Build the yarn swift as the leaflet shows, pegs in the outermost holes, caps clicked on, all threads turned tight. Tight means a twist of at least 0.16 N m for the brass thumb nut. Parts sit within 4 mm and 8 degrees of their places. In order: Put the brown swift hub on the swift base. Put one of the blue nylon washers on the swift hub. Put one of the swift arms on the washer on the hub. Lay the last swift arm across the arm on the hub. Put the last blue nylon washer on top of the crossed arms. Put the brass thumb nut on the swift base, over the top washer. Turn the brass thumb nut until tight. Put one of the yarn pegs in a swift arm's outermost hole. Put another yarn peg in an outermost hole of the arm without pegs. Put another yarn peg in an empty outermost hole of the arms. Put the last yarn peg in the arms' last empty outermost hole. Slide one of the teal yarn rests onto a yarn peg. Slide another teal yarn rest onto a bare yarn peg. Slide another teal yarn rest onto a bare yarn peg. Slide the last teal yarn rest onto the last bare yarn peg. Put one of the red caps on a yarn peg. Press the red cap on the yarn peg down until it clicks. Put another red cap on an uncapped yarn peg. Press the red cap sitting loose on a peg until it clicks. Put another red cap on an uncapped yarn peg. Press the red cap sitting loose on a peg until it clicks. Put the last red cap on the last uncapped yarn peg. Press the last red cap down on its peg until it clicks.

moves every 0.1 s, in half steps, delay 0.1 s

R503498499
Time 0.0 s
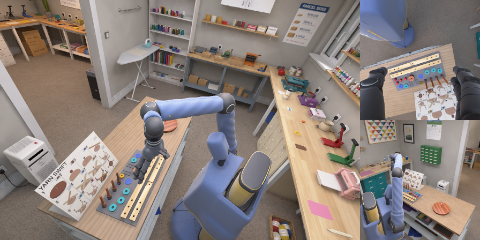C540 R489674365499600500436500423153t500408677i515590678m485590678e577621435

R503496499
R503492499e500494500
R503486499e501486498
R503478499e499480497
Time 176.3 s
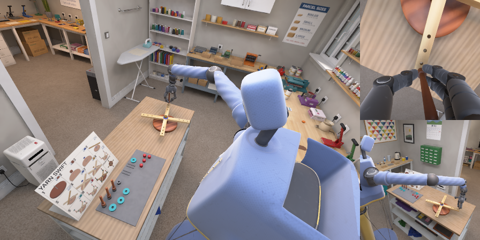C540 R505739604495600500401495490007t500485675i515514676m485515677e579621523

hold
hold
hold
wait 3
R502496494499500502500
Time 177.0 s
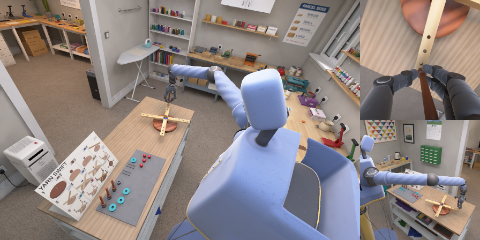C540 R505739604495600500401495490007t500485675i515514676m485515677e580620523

R502500490
R502506486499500502500
R501508481500500504500
R502506484
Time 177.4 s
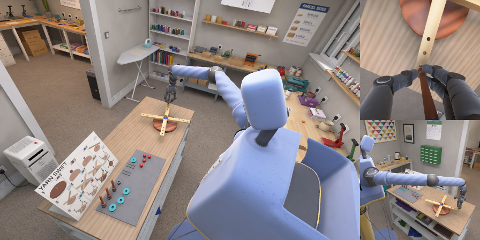C540 R505741602493600499401493490007t500485675i515514676m485515677e583621524

R503502488
R501502492499500502500
R500502496
R502504496
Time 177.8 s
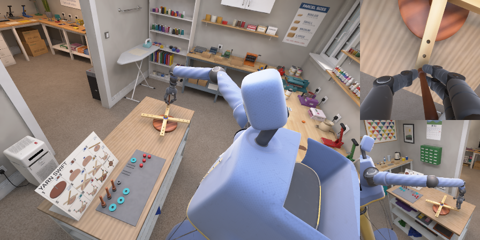C540 R505742601492600499401492490007t500485675i515514676m485515677e585622524

R500504496
R502506496497500501500
R501506498496500500500
R501508498494500500500t500523489i500479491m500477489
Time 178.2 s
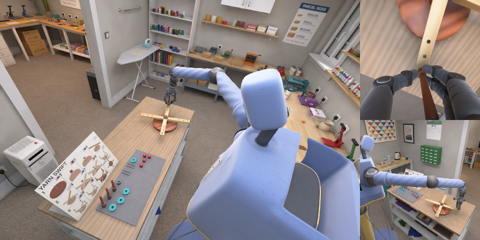C540 R505744601491600497401491490007t500485675i515514676m485515677e583623524

R501508498494500500500
R502512496496500500500
R502512496496500500500
R502508496
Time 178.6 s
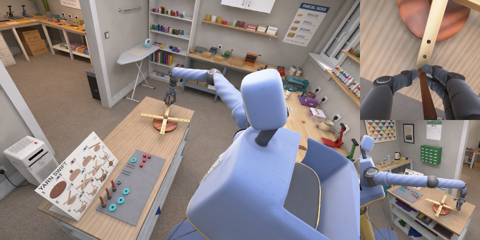C540 R505746601491599493401491490007t500485675i515514676m485515677e578627523

hold
R502504494500500500500
hold
R502502496
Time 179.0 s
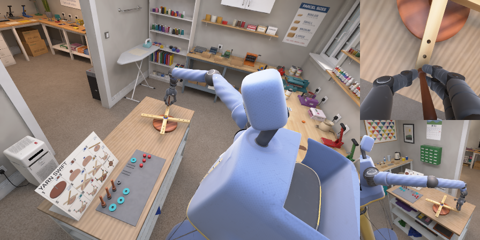C540 R505747601491599492401490490007t500485675i515514676m485515677e578627523

R502494496
R502486494503500499500
R502482494505500498500
R500480494507500499500
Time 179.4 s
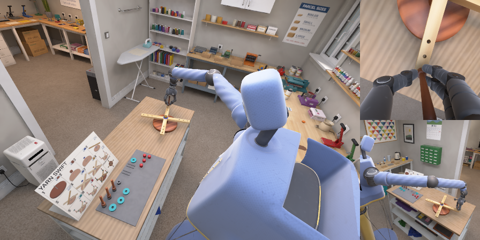C540 R505745601492599494401491490007t500485675i515514676m485515677e580625523

R501478492509500499500
R501480492509500499500
R500486494
hold
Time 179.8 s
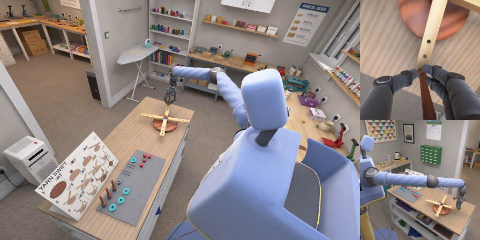C540 R505742600492600499401492490007t500485675i515514676m485515677e584622524

hold
hold
hold
hold
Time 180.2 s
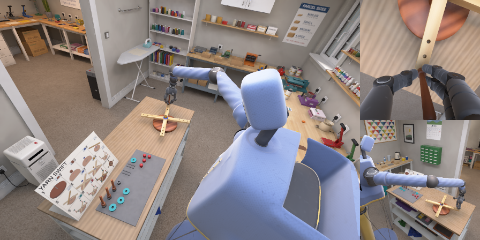C540 R505742601492600499401492490007t500485675i515514676m485515677e585622524

R503494497
hold
hold
hold
R500482496
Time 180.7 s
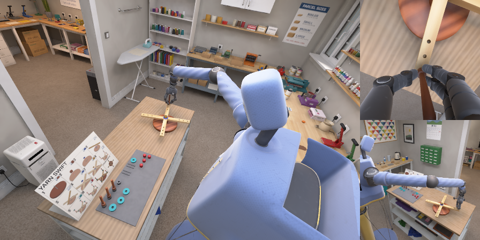C540 R505742601492600499401492490007t500485675i515514676m485515677e585622524

R501468498
R500466506
R500474515
R499494513
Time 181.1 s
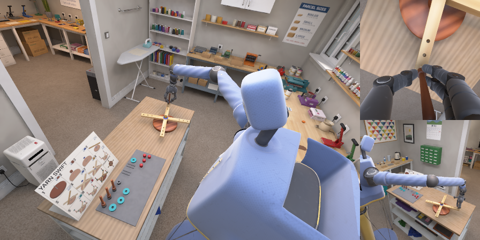C540 R505738602492600499401492490007t500485675i515514676m485514677e585620524

R500512504
R501514498
R502506496
hold
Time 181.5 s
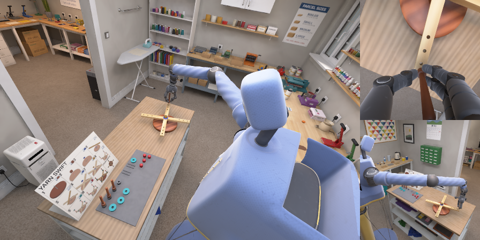C540 R505739604492600499401492490007t500485675i515514676m485514677e582622524

R500496494
hold
hold
hold
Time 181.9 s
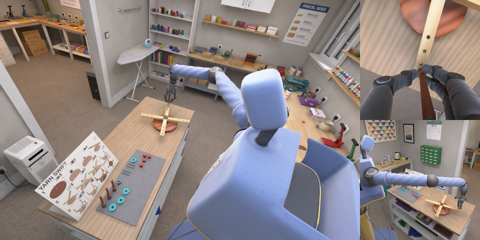C540 R505739604492600499401492490007t500485675i515514676m485514677e582622524

hold
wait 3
R500498494
R502500490
R502502484501500498500
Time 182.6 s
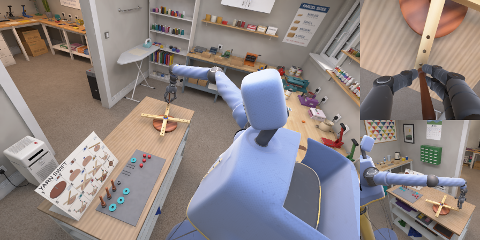C540 R505740603492600499401492490007t500485675i515514676m485514677e582622524

R500504480502500496500
R499504482
R501502487
R501502492
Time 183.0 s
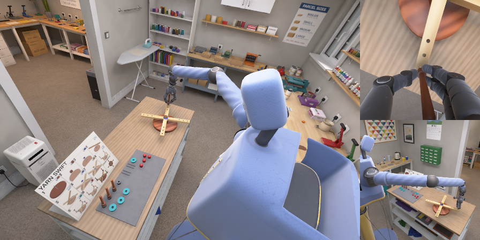C540 R505741601494600500401494490007t500485675i515514676m485514677e583622524

R502502494
R502504496
R501504498
R501504498498500499500
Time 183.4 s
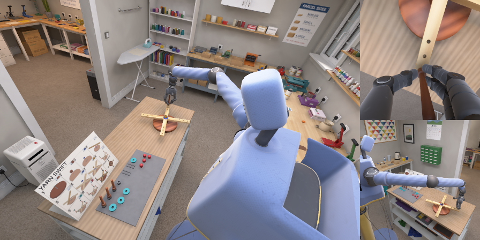C540 R505743601494600499401494490007t500485675i515514676m485514677e583623524

R501506498496500500500
R501510498496500500500
R502510496496500500500
R502510496496500500500
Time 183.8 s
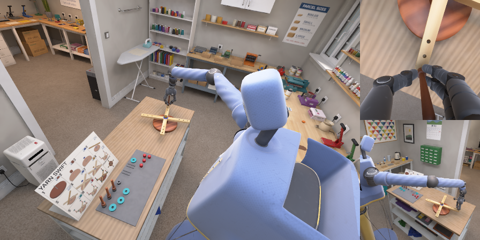C540 R505745601494600496401493490007t500485675i515514676m485514677e580625523

R502512496496500500500
R502510496496500500500
Re468516489
hold
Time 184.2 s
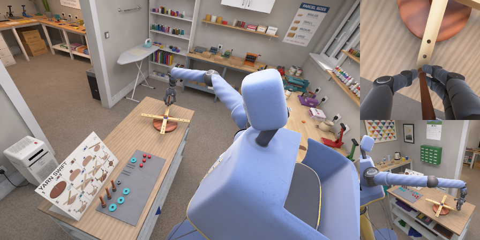C540 R505747601493599492401492490007t500485675i515514676m485514677e575627522

hold
R502508494
R502514494
R502516494
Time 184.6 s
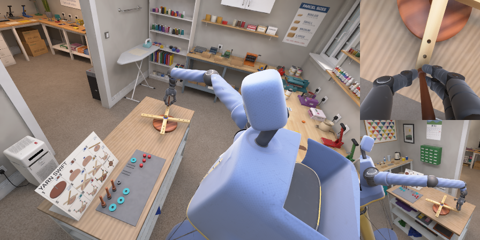C540 R505747601493599493401492490007t500485675i515514676m485514676e575627522

R502516494
R502518494
R502518494
R500514494
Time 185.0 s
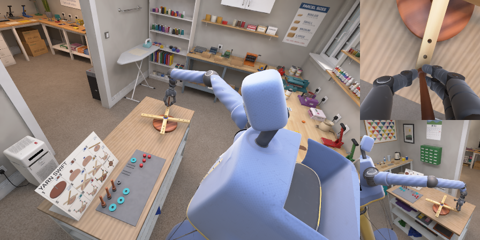C540 R505750601493599492401492490007t500485675i515514676m485514676e574629522

hold
Rt500526486i500481491m500480491
hold
hold
R502514494
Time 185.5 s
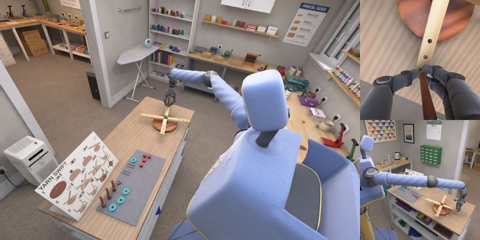C540 R505750601493599493401492490006t500486674i515514676m485515676e574629522

R502516494
R502516494
R502518494
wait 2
R502506494501500498500t500519491i500485494m500484494
R502496494503500499500t500507497i500495498m500494498
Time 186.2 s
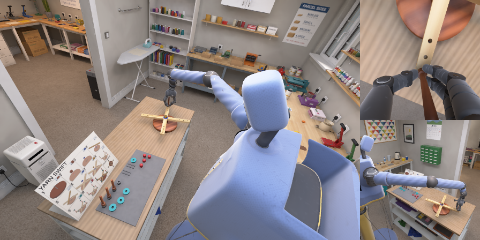C540 R505750601493599493401492490006t500486674i515515676m485515676e574629522

R502492494505500498500t500499500i500501500m500501500
R502488494507500499500t500498500i500502500m500502500
R503484493507500499500t500497500i500503500m500503500
R501482492507500499500t500497500i500503500m500503500
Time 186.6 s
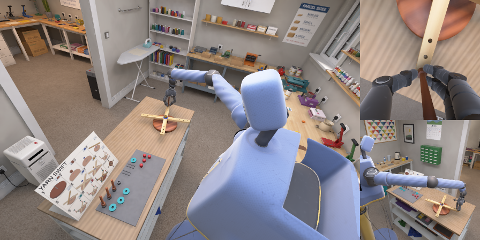C540 R505749601493600496401493490011t500484674i515517676m485517677e578627523

hold
R500490494t500497500i500503500m500503500
R502480496t500496501i500504501m500504501
R502462496t500495502m500504501
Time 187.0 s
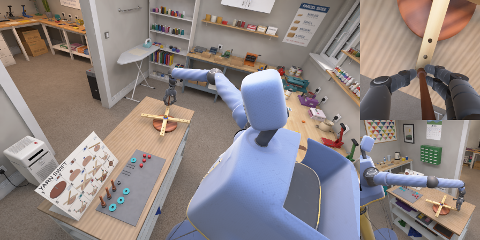C540 R505746600494600499401494490019t500480675i515521676m485521677e582624524

R502436496t500495502
R500414496i500502501m500502500
R500400496e489456495
R500400494m500501500e485454494
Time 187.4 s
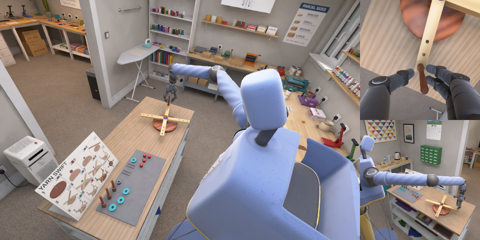C540 R505734601494600499401494490026t500475676i515523677m485524678e584618524

R494418478500498500500
R486442455500496500500
R476458432501488498500
R467470408501480498500
